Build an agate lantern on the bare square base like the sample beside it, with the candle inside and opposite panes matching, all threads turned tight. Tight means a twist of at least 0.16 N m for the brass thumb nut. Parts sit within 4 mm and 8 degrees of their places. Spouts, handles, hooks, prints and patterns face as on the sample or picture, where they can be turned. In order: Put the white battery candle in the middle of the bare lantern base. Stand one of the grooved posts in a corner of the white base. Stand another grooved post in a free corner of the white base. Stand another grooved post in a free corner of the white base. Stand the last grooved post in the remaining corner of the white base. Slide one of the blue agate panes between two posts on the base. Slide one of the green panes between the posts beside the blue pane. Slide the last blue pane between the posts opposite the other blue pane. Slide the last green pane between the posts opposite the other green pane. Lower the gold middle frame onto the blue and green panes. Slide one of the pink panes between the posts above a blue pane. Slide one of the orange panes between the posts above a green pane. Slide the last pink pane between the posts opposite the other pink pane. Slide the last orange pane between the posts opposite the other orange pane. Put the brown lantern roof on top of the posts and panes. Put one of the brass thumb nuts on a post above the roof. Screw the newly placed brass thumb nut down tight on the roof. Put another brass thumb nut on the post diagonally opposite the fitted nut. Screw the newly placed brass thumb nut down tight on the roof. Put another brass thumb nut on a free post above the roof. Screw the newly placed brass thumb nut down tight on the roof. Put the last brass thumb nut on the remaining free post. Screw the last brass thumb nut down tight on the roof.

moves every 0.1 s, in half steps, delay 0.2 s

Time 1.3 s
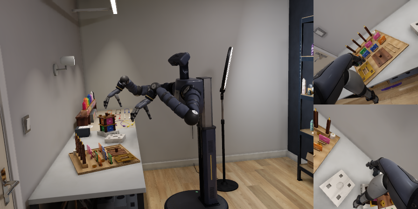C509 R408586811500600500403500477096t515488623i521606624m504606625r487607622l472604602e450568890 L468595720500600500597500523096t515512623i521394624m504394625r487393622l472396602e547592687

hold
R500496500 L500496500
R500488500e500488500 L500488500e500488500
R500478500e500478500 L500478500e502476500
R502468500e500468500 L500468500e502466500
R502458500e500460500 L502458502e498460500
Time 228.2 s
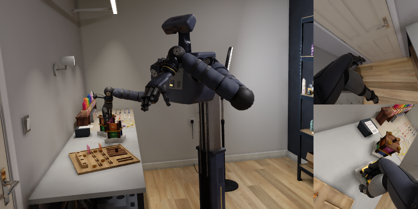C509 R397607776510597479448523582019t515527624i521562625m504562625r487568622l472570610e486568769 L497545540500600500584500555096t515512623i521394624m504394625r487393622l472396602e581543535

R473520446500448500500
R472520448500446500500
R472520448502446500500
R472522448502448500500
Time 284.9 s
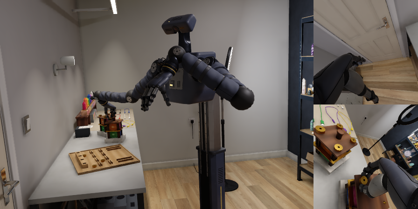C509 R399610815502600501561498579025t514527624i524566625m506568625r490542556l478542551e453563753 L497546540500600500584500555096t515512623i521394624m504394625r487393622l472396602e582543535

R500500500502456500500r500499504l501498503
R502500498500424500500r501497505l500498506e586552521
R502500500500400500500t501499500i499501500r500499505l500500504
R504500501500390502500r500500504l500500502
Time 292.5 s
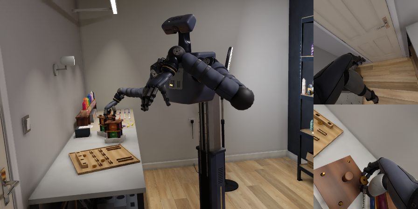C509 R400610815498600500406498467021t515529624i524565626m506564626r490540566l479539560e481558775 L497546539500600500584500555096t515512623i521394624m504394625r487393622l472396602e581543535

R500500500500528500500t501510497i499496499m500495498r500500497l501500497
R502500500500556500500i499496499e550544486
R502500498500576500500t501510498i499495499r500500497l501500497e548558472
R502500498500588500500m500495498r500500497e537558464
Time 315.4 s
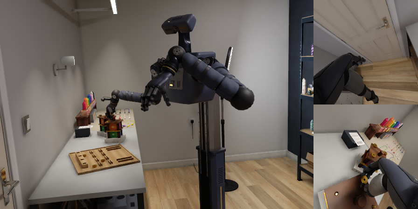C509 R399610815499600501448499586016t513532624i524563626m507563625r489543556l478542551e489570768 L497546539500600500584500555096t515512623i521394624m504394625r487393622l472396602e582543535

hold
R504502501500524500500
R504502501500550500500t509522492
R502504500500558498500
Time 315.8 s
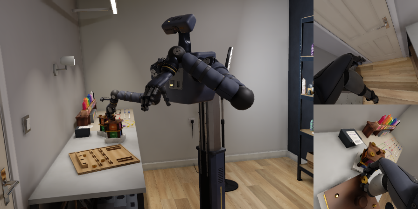C509 R400610816499600501455498589016t513532624i524563626m507563625r489543556l478542551e488571767 L497545540500600500584500555096t515512623i521394624m504394625r487393622l472396602e582543535

R504502501500556498500
R506502501500536500500t509523492m499486494
hold
R508502499498504498500
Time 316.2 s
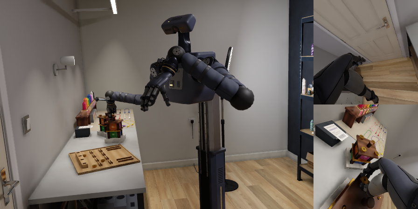C509 R399610816499600502489498599016t514532624i524561625m507564625r489543556l478542551e479571764 L497546539501600500584500555096t515512623i521394624m504394625r487393622l472396602e582543535

hold
hold
R508504501500514498500t508521492i498490496
R508504501500524498500
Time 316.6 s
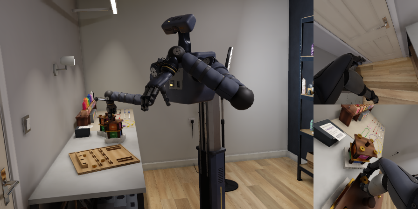C509 R399610816500600502490498599016t514532624i524561625m507564625r489543556l478542551e479571764 L497546540501600500584500555096t515512623i521394624m504394625r487393622l472396602e582543535

R508504499498528500500
R508502499498528500500t509522492m498485494
R510502501498520498500t509523491i497490496m498484493
hold
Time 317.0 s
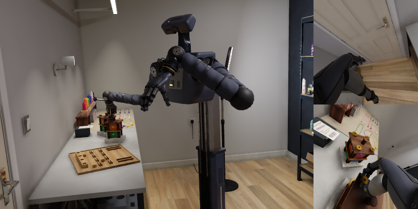C509 R399610816500600502508498600016t514532624i524561625m507565625r489543556l478542551e474570762 L497546539501600500584500555096t515512623i521394624m504394625r487393622l472396602e582543535

R508502499
hold
R508504499500506500500
R508504501500526500500e478490497
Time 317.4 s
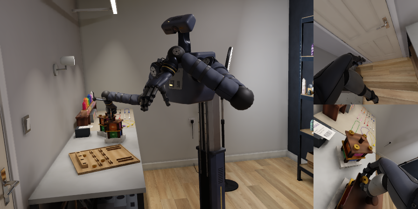C509 R399610816500600501511499599015t514533624i524561625m506564625r489543556l478542551e473570762 L497546539501600500584500555096t515512623i521394624m504394625r487393622l472396602e582543535

R508504501498548498500
R508504501498558498500
R510502501500556498500t511523491i497488496
R510502499500538498500
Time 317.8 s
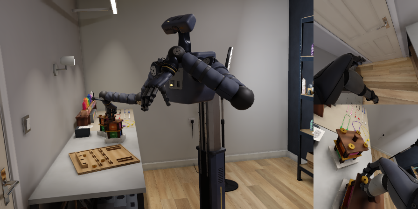C509 R399610816500600501538499593015t512533623i524561625m506564625r489543556l478542551e464566760 L497546539500600500584500555096t515512623i521394624m504394625r487393622l472396602e582543535

hold
Rt516524491i497490497
hold
hold
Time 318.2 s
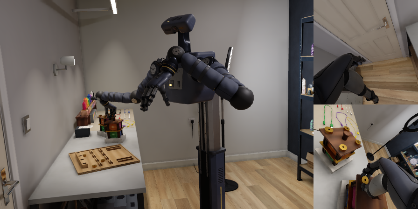C509 R399610816501600502551498586015t511532623i525560624m506564625r489543556l478542551e460564758 L497546540501600500584500555096t515512623i521394624m504394625r487393622l472396602e582543535

Rt513518494i498493497m499489495
Rt504506499i499498499m500496499
Rt500499500i500501500m500501500
Rt500498500i500502500m500502500
Rt501497500i499504500m500503500
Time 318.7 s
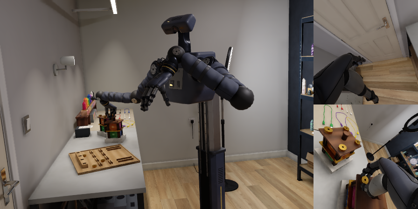C509 R400610816501600502552498586016t511532624i525560625m506564625r489543556l478542551e460564758 L497546540501600500584500555096t515512623i521394624m504394625r487393622l472396602e582543535

Rt501496500i500505500m500504500
R506502499t503492500i499508500m500505500r500498503l501498502
Rt503492501i499507501m500503500r501497504l500499503
Rt504492501i498504501r501498507l501498505
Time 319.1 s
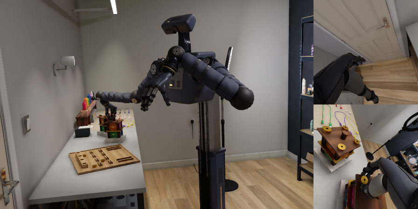C509 R401610816501600502553498585023t512529624i525565625m506568625r489543556l478542551e460564758 L497546539500600500584500555096t515512623i521394624m504394625r487393622l472396602e582543535

Rt504494501l500499503
Rr500500504l500500502
Rl500500502
Rr500500502
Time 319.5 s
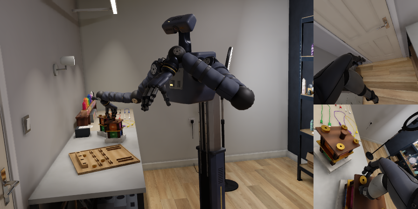C509 R401610816501600501553498585034t515522624i524570626m506570625r490540563l478540556e460564758 L497546539500600500584500555096t515512623i521394624m504394625r487393622l472396602e582543535

Rt502499501r500500502
Rl500500502
R498500500t501498500i500502500m500501500
R498484500t501498500
R498464498l501499501
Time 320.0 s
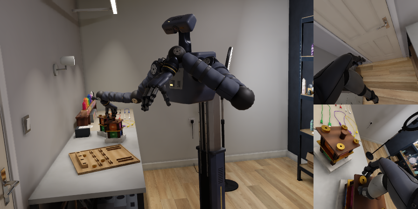C509 R401610816501600501553498585035t517521625i523570626m506571625r490540566l478540559e460564758 L497546539500600500584500555096t515512623i521394624m504394625r487393622l472396602e582543535

R500444486t499501500m500501500
R501436464500498500500t498502500
R501454432500492500500
R500484403500488500500
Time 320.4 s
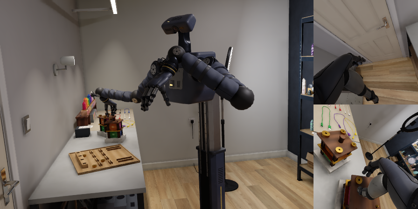C509 R400599812501600502552498585037t516520625i523572626m506572625r490540566l479539560e461564759 L497545540500600500584500555096t515512623i521394624m504394625r487393622l472396602e582543535

R500510391498482500500e512568437
R498524391498478498500e504578404
R498530389500474498500e510570406
R498530391500472500500e521554426
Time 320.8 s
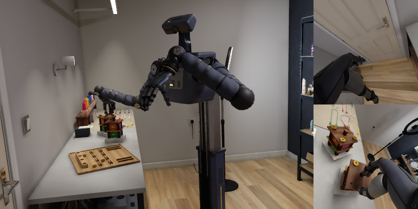C509 R401600790501600501541498591036t515521625i523572626m506572625r490540566l479539560e464577747 L497545540500600500584500555096t515512623i521394624m504394625r487393622l472396602e582543535

R499530393498472500500e528544437
R499530393498472500500e526542425
R499530393500470500500e526540421
R499530393500470500500
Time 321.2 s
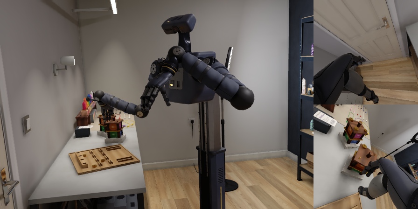C509 R400606766501600502520498598036t515521625i523572626m506572625r490540566l479539560e469588730 L497545540500600500584500555096t515512623i521394624m504394625r487393622l472396602e582543535

R497530393500472500500
R499530393498472500500
R501530395498470500500
R499530395500470500500
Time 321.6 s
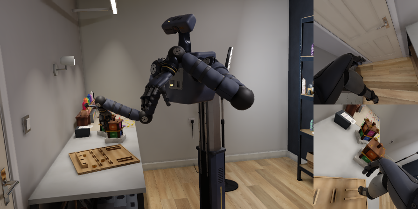C509 R400612742500600502498498600036t515521625i523572626m506572625r490540566l479539560e476594718 L497546539501600500584500555096t515512623i521394624m504394625r487393622l472396602e582543535

R499530393500472500500e520510468
R499528393498472500500
R499530393498472500500
R497530393500470500500
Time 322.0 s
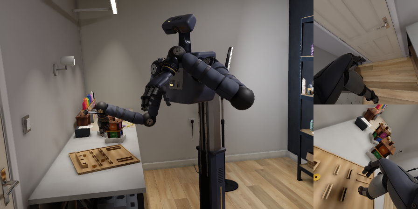C509 R400619719500600502476498597036t515521625i523572626m506572625r490540566l479539560e481596711 L497546539500600500584500555096t515512623i521394624m504394625r487393622l472396602e582543535

R499530393500470500500
R499528395498472500500
R499528395498474500500
R499530393500474500500e498496467
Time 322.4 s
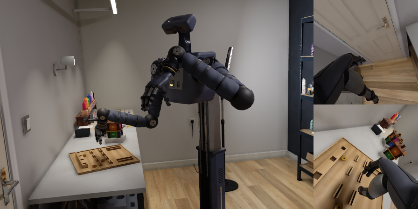C509 R400625695500600502455498589036t515521625i523572626m506572625r490540566l479539560e484597702 L497546539500600500584500555096t515512623i521394624m504394625r487393622l472396602e582543535

R499530395500478500500
R499530399498482500500
R499532409498488500500
R499532425498494500500e484490470
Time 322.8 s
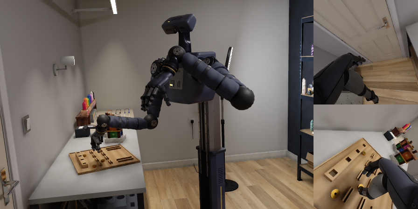C509 R400632672500600502441498580036t515521625i523572626m506572625r490540566l479539560e483596693 L497546539500600500584500555096t515512623i521394624m504394625r487393622l472396602e582543535

R500530452e481494494
R499528478e488496500
R501516494500500500500
R500504498
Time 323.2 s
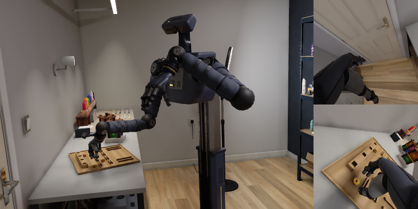C509 R400639660500600502438499579036t515521625i523572626m506572625r490540566l479539560e480594689 L497546539500600500584500555096t515512623i521394624m504394625r487393622l472396602e582543535

hold
hold
hold
R500500502
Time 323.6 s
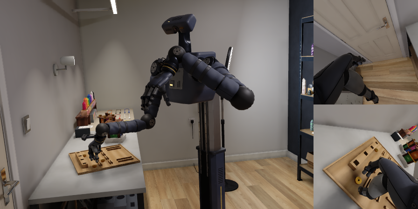C509 R400640660500600502438499579036t515521625i523572626m506572625r490540566l479539560e479594689 L497546539500600500584500555096t515512623i521394624m504394625r487393622l472396602e582543535

R499500504
R498500504
hold
hold
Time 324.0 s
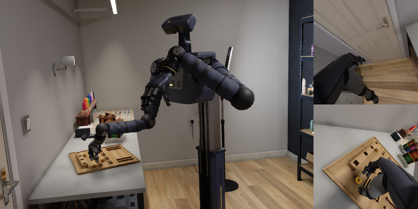C509 R400640660500600502438499579036t515521625i523572626m506572625r490540566l479539560e479594689 L497546539500600500584500555096t515512623i521394624m504394625r487393622l472396602e582543535

hold
R500500500500504500500
R500502502500510502500
R498504502500514502500
R496506499500518500500
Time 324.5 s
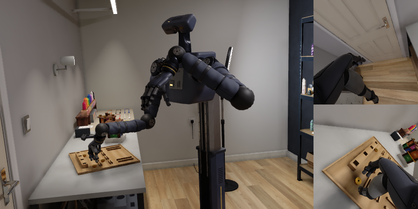C509 R399640660500600502441498581036t515521625i523572626m506572625r490540566l479539560e479594688 L497546539500600500584500555096t515512623i521394624m504394625r487393622l472396602e582543535

R496510499500518500500
R498514500500514502500e484494498
R500524500500508500500e483496510
R498528502e487498506
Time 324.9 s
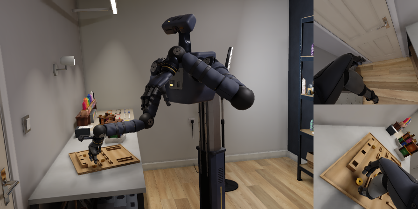C509 R399642660499600502452498587036t515521625i523572626m506572625r490540566l479539560e477592686 L497546539500600500584500555096t515512623i521394624m504394625r487393622l472396602e582543535

R498526502e496500501
R502520500
R502512498
hold
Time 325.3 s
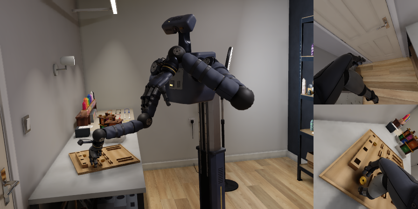C509 R398648660499600502453498588036t515521625i523572626m506572625r490540566l479539560e475592686 L497546540500600500584500555096t515512623i521394624m504394625r487393622l472396602e581543535

hold
hold
R500500502t500509500i500491500m500491500
Rt500503500i500498500m500499500
Rt501508498i500496499m500496499r500500499l500500499
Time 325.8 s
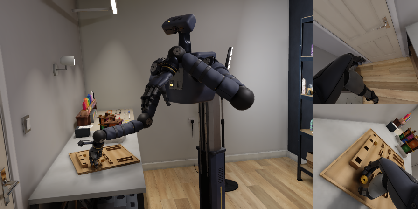C509 R399648660499600502452498588033t515523625i523571626m506571626r490540566l479539560e475592686 L497546539500600500584500555096t515512623i521394624m504394625r487393622l472396602e581543535

Rt500505500i500494500m500494500r499500500l500501500
Rt500504500i500495500m500495500
Ri500495500m500495500r500500501l500500501
Ri500499499m500499499
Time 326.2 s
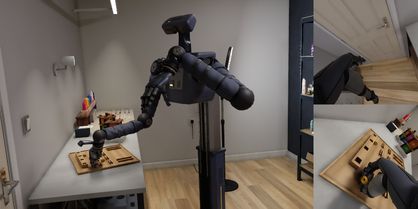C509 R399648660499600502452498588020t515529625i524564626m506564626r490540566l479539559e475592686 L497546539500600500584500555096t515512623i521394624m504394625r487393622l472396602e581543535

Rt501506498i500498499m500498499r500500498l500500499
Rt501511497i499496499m500496498r500500497l501500497
Rt501511496
Rt501511497i499494499m500494498r500500497l501501497
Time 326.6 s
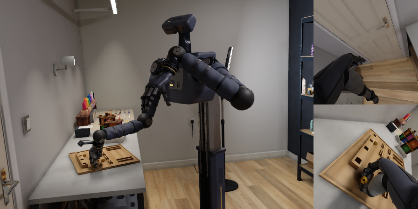C509 R399648660499600502452498588019t515530624i524564625m506564625r490540565l479539559e475592686 L497546539500600500584500555096t515512623i521394624m504394625r487393622l472396602e581543535

Rr500500497
Rl500500498
Ri499494498r500500497l500500498
hold
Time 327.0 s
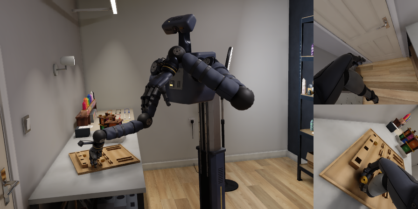C509 R399648660499600502452498588018t516531624i524563626m506564625r490540561l479540556e475592686 L497546539500600500584500555096t515512623i521394624m504394625r487393622l472396602e581543535

Rr500501497l500501498
hold
R500498498r500501498l500501498
hold
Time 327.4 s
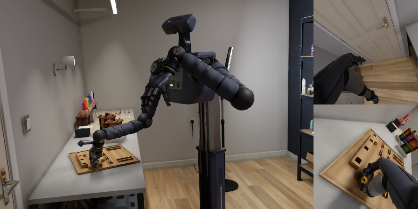C509 R399648660499600502452498588018t515530624i524563625m506563625r490541558l478541553e475592686 L497546539500600500584500555096t515512623i521394624m504394625r487393622l472396602e581543535

hold
Rr500501499l500501499
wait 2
R500492500r499501499
R500484502
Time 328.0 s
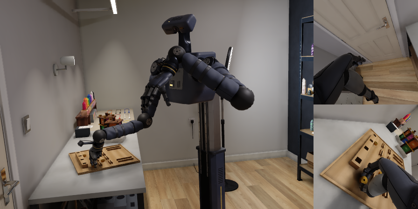C509 R399648660499600502452498588018t515530624i524563625m506563625r490542557l478542551e475592686 L497546539500600500584500555096t515512623i521394624m504394625r487393622l472396602e581543535

R499472504
R501462508
R504452531500496500500
R507448555500488500500
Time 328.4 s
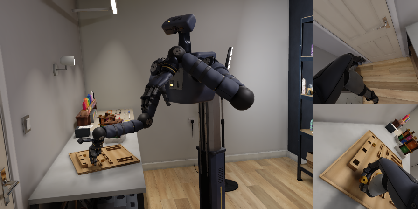C509 R399642661499600502452498588018t515530624i524563625m506563625r490542556l478542551e475592687 L497546539500600500584500555096t515512623i521394624m504394625r487393622l472396602e581543535

R512454582500478500500
R514460599500468500500e534518611
R515464607500456500500e538510632
R515468607500448500500e541498640
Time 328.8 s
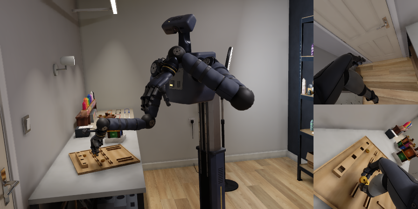C509 R401632677499600501439498579018t515530624i524563625m506563625r490542556l478542551e481597705 L497546539500600500584500555096t515512623i521394624m504394625r487393622l472396602e582543535

R515470605500444500500e544482645
R515468603500442500500e544464647
R515468603500442500500e544448647
R515470605500444500500e544430643
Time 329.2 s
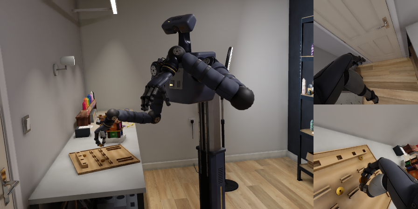C509 R404625701499600501412498547018t515530624i524563625m506563625r490542556l478542551e491593736 L497546539500600500584500555096t515512623i521394624m504394625r487393622l472396602e582543535

R515470605498444500500
R515470605498442500500
R515470603500442500500
R515470601500444500500
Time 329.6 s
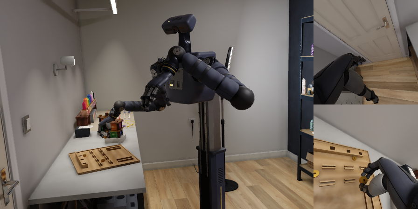C509 R407619724499600500400499505018t515530624i524563625m506563625r490542556l478542551e500574766 L497545540500600500584500555096t515512623i521394624m504394625r487393622l472396602e582543535

R514470599498446500500e532402563
R514472597498448500500e525420541
R512472594500450500500e515438528
R511474590502452500500e509480507
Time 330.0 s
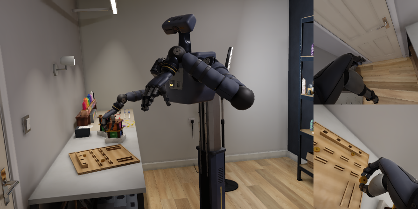C509 R410612745499600499407499464018t515530624i524563625m506563625r490542556l478542551e507552781 L497546539500600500584500555096t515512623i521394624m504394625r487393622l472396602e582543535

R511474590500450500500e502526488
R514472597500446500500e484544482
R515470601500446500500e466536484
R515470601500452498500e452506496
